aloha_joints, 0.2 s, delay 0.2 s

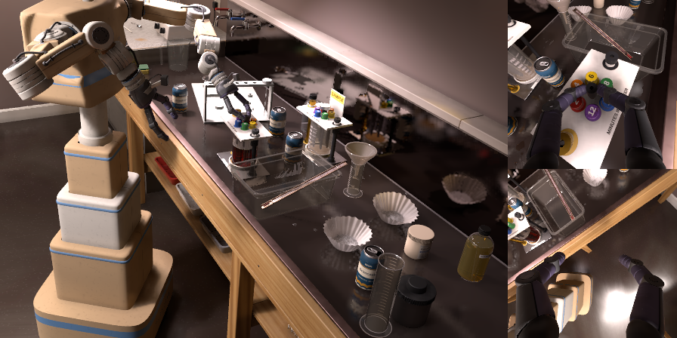R joints 102 80 -70 117 -84 4 -139, 415 -421 368, 54 17 -82, 3 -98 -18, 84, tips 0 -51 146, 0 50 146. L joints 82 20 -99 91 -33 -37 -156, 560 43 209, 68 -36 -64, -46 -89 0, 11, tips 0 13 146, 0 -15 146. Torso joints 626. Base. Camera 815 -1776 1059, -10 86 -50, 99 15 7
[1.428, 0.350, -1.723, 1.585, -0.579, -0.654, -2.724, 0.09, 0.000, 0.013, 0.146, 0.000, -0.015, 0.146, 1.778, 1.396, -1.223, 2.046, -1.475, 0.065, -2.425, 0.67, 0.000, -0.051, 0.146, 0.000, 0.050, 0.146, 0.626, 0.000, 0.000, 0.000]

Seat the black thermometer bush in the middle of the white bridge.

[1.429, 0.356, -1.723, 1.592, -0.581, -0.655, -2.724, 0.00, 0.000, 0.004, 0.141, 0.000, 0.001, 0.140, 1.778, 1.396, -1.223, 2.046, -1.475, 0.065, -2.424, 0.67, 0.000, -0.051, 0.146, 0.000, 0.050, 0.146, 0.626, 0.000, 0.000, 0.000]
